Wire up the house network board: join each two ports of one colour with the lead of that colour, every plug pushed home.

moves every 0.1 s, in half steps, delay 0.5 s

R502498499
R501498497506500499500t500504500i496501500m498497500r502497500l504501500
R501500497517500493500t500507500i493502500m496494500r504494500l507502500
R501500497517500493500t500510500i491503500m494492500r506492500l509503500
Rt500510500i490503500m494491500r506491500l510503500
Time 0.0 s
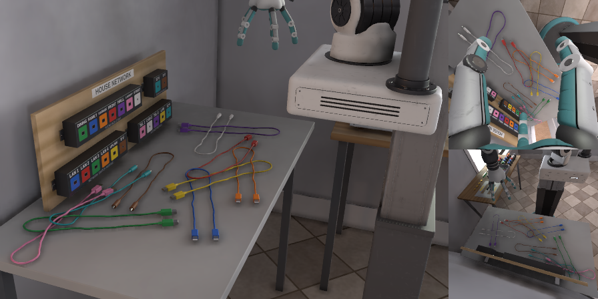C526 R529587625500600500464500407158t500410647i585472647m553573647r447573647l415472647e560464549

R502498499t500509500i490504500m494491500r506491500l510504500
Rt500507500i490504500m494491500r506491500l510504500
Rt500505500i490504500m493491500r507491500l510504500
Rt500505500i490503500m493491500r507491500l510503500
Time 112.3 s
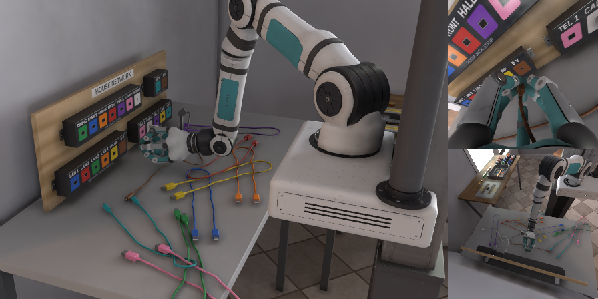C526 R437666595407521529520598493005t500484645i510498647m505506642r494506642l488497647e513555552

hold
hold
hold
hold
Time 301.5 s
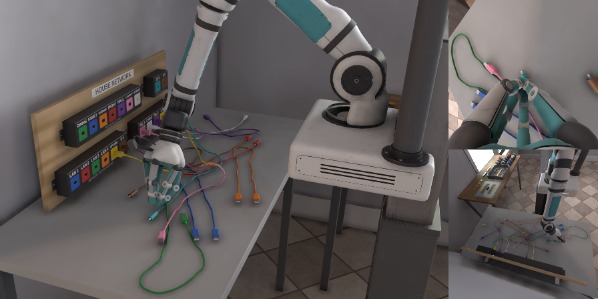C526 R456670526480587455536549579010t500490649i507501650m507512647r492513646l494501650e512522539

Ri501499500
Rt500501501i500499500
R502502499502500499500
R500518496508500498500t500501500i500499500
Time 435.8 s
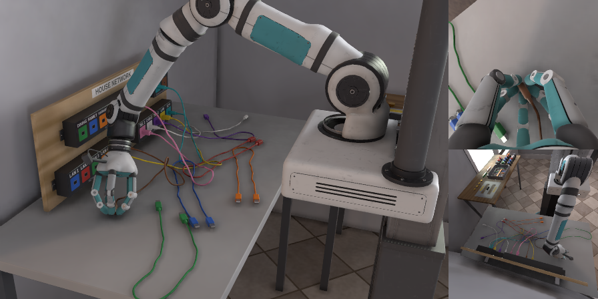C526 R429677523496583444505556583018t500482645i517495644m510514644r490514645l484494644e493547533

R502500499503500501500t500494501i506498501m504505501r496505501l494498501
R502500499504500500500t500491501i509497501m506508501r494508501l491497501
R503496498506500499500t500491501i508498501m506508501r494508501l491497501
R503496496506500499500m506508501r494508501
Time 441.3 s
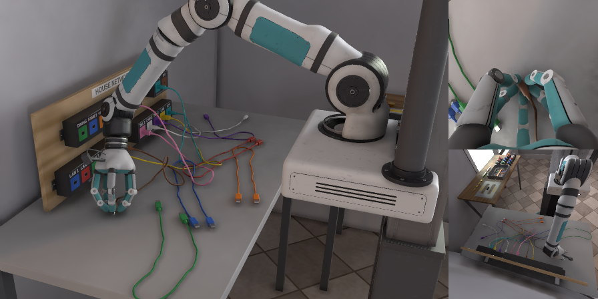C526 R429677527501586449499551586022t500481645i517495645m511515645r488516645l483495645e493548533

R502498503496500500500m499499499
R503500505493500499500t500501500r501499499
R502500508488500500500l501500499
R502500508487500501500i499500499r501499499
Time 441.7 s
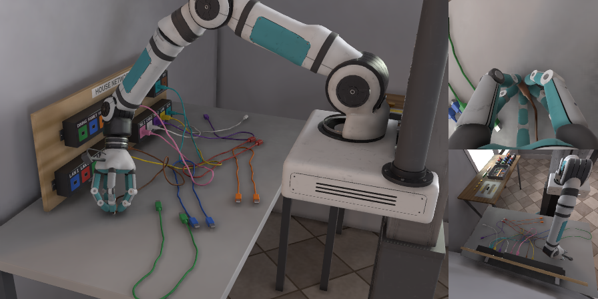C526 R429677527500586449499551586021t500481645i517495645m511514645r489515645l484495645e493548533

R502500508488500500500t500501500m499499500
R502498508491500500500r501499500
Rl501500500
Ri499500500m498499499r501499500
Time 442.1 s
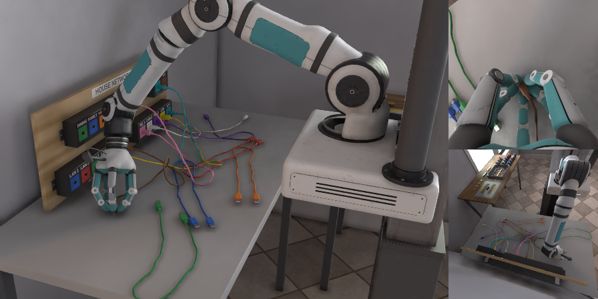C526 R429677528501583444499556583020t500482645i516495645m511514644r489515645l484495645e493551535

R502498499t500501500r501499499l501501500
Ri499501500m498499499r502498499l501501500
hold
Ri499501500m499498500l501500500
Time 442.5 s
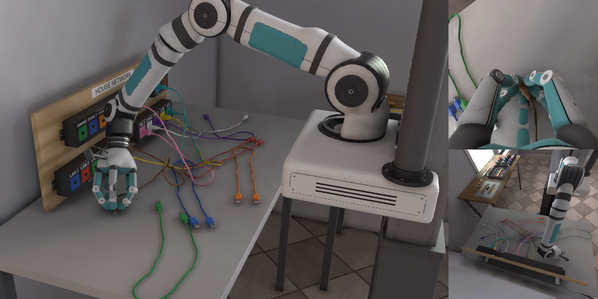C526 R429677529501579439499561579019t500482645i515495644m510513645r489514644l485495644e493554537

hold
Ri499500500
Rt500503499i497501499m497497498r502497499l503501499
Rt500511494i486504492m490488491r509488492l515505491
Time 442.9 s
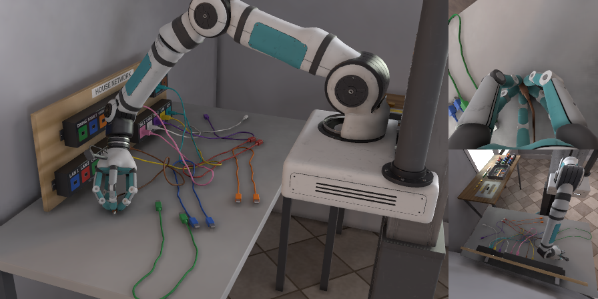C526 R429677529501579439499561579017t500483645i515495644m510513644r490513644l486495644e493554537

Rt500520487i474508481m483478479r516478480l526509480
Rt500524483i469510473m480474472r520474473l532511472
R503496501t500523483m480474472r519475473
Rm481475473r519475474
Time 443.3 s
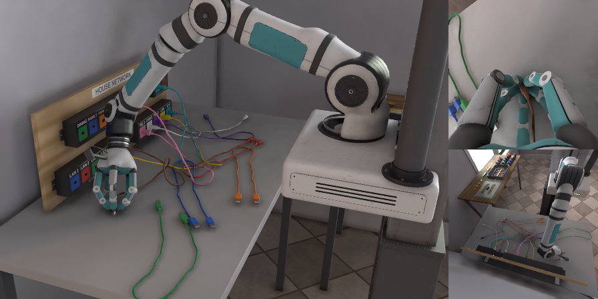C526 R429677529501579439499561579015t500483645i514496644m509512645r491512644l486495644e493554537

R503494501m481475474l531510472
R502494499
R502492499
R503492501
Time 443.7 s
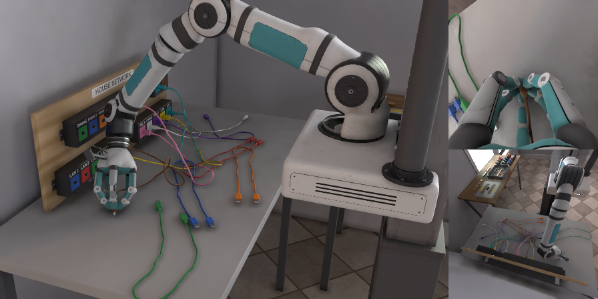C526 R429677529501579439499561579007t500488643i510497642m507508642r493509642l489496643e493554537

R503492501
R503492501
R502492499
R503494501
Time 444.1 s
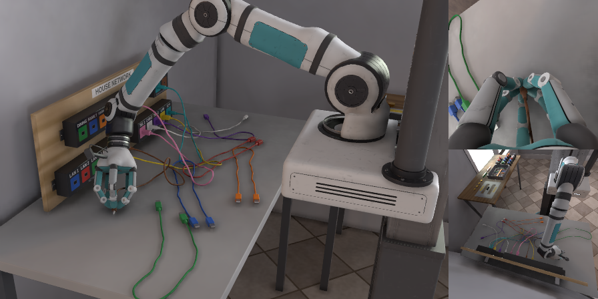C526 R429676529501579439499561579007t500488643i510497642m507508642r493508642l489496643e493553537

hold
hold
hold
hold
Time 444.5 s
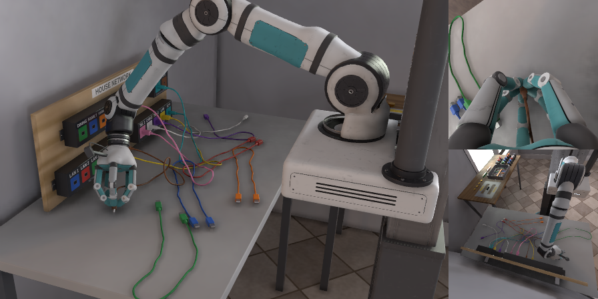C526 R429675529501579439499561579007t500488643i510497642m507508642r493508642l489496643e493552537

R506464483491506500500
R510426469484516500500
R513396479483526503500
R515382498483536503500
R513374520486542503500
R512376534488546502500
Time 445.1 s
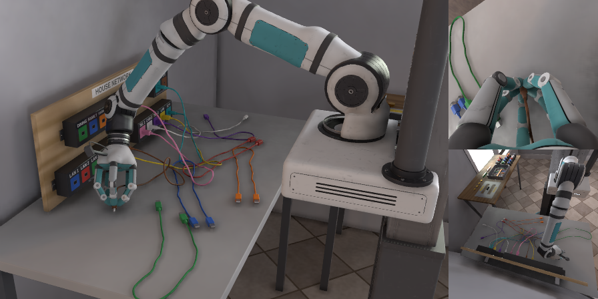C526 R429672527500577437500563577007t500488643i510497642m507508642r493508642l489496643e494550537

R511378544490548503500
R512382551491548505500
R518390561491552505500
R523400574491556505500
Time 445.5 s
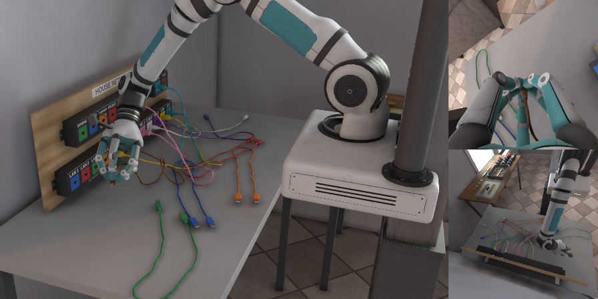C526 R431648526481570431518572567007t500488643i510497642m507508642r493508642l489496643e506530536

R526414588494558506500
R532428599494558506500
R535436604495560507500
R533440605497560506500
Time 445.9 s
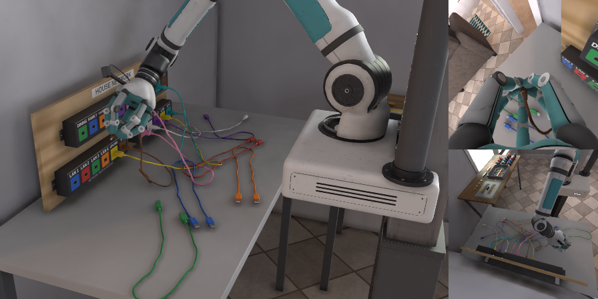C526 R433622538454564439538577552007t500488643i510497642m507508642r493508642l489496643e524513533

R534444607498558505500
R535452609500556504500
R537468612502548499500
R537482617502542492500
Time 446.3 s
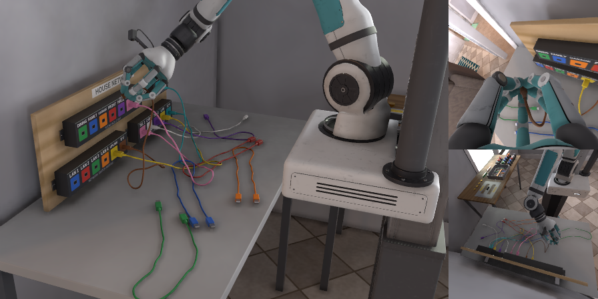C526 R438605559428559463552581527007t500488643i510497642m507508642r493508642l489496643e540503528

R539500620501534486500
R539512620499528482500
R539518620499524482500
R541520619499524482500
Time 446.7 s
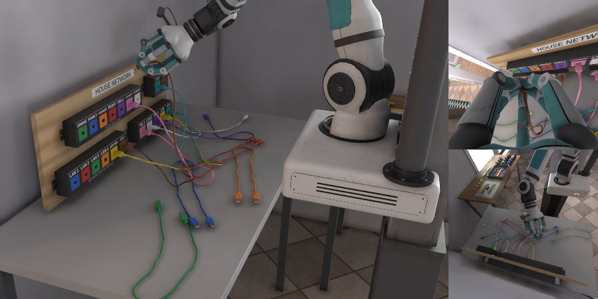C526 R446595584418557494557582503007t500488643i510497642m507508642r493508642l489496643e549499525

R541520619497524483500
R540520617497522486500
R544526615499518494500
R545532614503514501500
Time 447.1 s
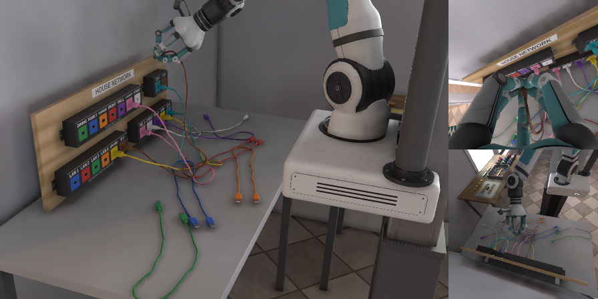C526 R454597611426566512565575489007t500488643i510497642m507508642r493508642l489496643e548502532

R546538612506508510500
R545542610508504518500
R547544609511502524500
R543548602511502528500
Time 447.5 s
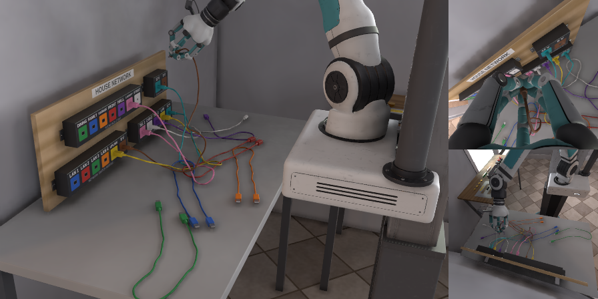C526 R463603638435573521569568477007t500488643i510497642m507508642r493508642l489496643e546509545

R525562573512500534500
R504574539516500541500
R475576491519500542500
R449572446517502539500
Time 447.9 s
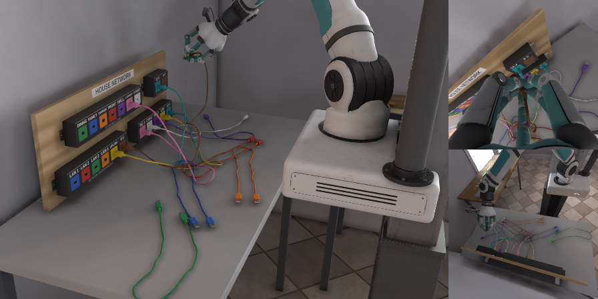C526 R472612663428564527560577478007t500488643i510497642m507508642r493508642l489496643e547522562

R436558442511502528500
R438540470507502517500
R451522495
R467512502
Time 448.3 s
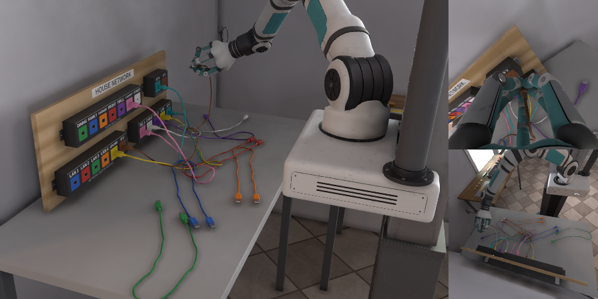C526 R473627673413539531536592486007t500488643i510497642m507508642r493508642l489496643e548539575

R483502503
R493498499
hold
hold
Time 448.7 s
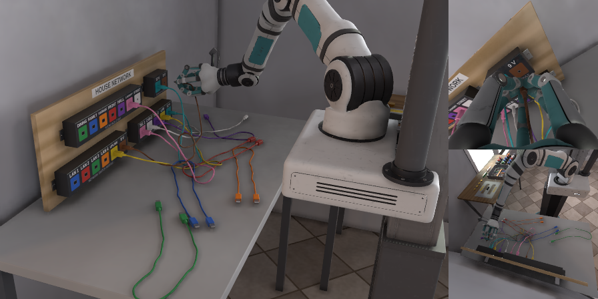C526 R460637666409524534523597491007t500488643i510497642m507508642r493508642l489496643e541547578

hold
hold
hold
R502496495
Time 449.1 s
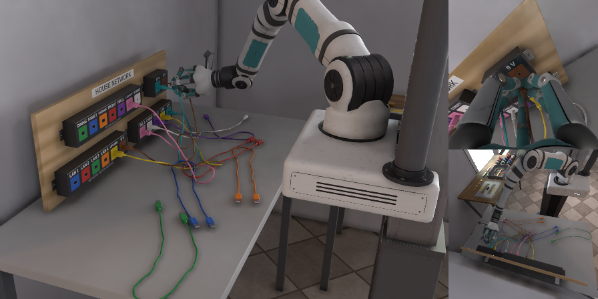C526 R457637666409524534523597491007t500488643i510497642m507508642r493508642l489496643e540549578

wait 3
R495496498501498502500
R487494501501496502500
R487494501500496500500
R489496501
R493498499
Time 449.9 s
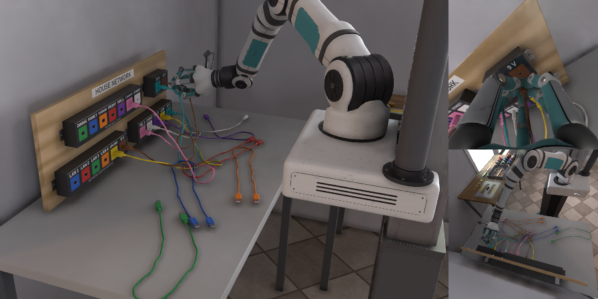C526 R457637666409524534523597491007t500488643i510497642m507508642r493508642l489496643e540548578

hold
hold
hold
hold
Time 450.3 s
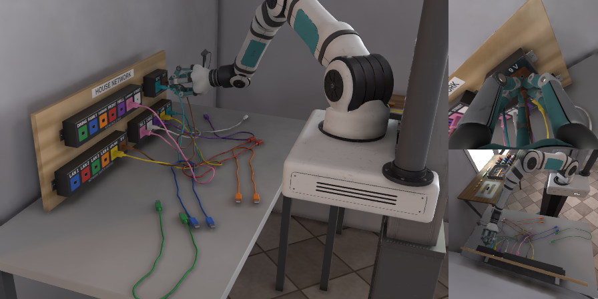C526 R455636667408524532523597492007t500488643i510497642m507508642r493508642l489496643e539550578

R502498499
R501498502
hold
hold
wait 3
